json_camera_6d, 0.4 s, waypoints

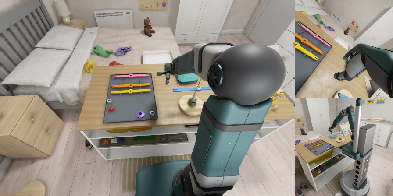R 114 -121 792, -4 54 84, 0 -84 54, 37, tips 15 11 125, 15 83 126, 7 44 74. Base. Head -5 50. Camera 1520, 0 -64 -77
{"arm": {"position": [0.114, -0.121, 0.792], "rotation": [-0.999, -0.021, -0.040, -0.004, -0.843, 0.537], "gripper": 0.037, "thumb": [0.015, 0.011, 0.125], "index": [0.015, 0.083, 0.126], "middle": [0.007, 0.044, 0.074]}, "base": [0.000, 0.000, 0.000], "head": [-0.096, 0.874]}

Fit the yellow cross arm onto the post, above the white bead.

{"arm": {"position": [-0.021, -0.096, 0.881], "rotation": [-0.881, 0.446, -0.157, -0.462, -0.739, 0.491], "gripper": 0.038, "thumb": [0.015, 0.010, 0.124], "index": [0.015, 0.083, 0.126], "middle": [0.007, 0.044, 0.074]}, "base": [0.000, 0.000, -0.001], "head": [-0.096, 0.874]}
